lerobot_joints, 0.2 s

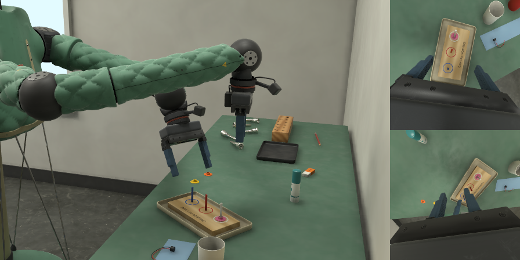R joints 86 31 -72 63 79 -102 25, 1007 -275 1037, 0 0 -100, 9 -100 0, 42. L joints 77 -1 -77 73 56 -73 35, 888 -324 947, 40 -31 -86, -61 -79 0, 100. Torso joints 635. Camera 1202 -1436 1391, -26 92 -28, 96 27 2
{"right_j1.pos": 85.7, "right_j2.pos": 30.8, "right_j3.pos": -72.2, "right_j4.pos": 63.0, "right_j5.pos": 79.0, "right_j6.pos": -101.7, "right_j7.pos": 25.2, "right_grip.pos": 38, "left_j1.pos": 77.2, "left_j2.pos": -0.6, "left_j3.pos": -76.9, "left_j4.pos": 73.4, "left_j5.pos": 56.2, "left_j6.pos": -73.1, "left_j7.pos": 35.1, "left_grip.pos": 91, "t1.pos": 635.1}

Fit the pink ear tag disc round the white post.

{"right_j1.pos": 85.7, "right_j2.pos": 30.8, "right_j3.pos": -72.2, "right_j4.pos": 63.0, "right_j5.pos": 79.0, "right_j6.pos": -101.6, "right_j7.pos": 25.2, "right_grip.pos": 38, "left_j1.pos": 78.0, "left_j2.pos": -0.6, "left_j3.pos": -77.2, "left_j4.pos": 73.3, "left_j5.pos": 57.0, "left_j6.pos": -73.2, "left_j7.pos": 35.3, "left_grip.pos": 91, "t1.pos": 636.2}
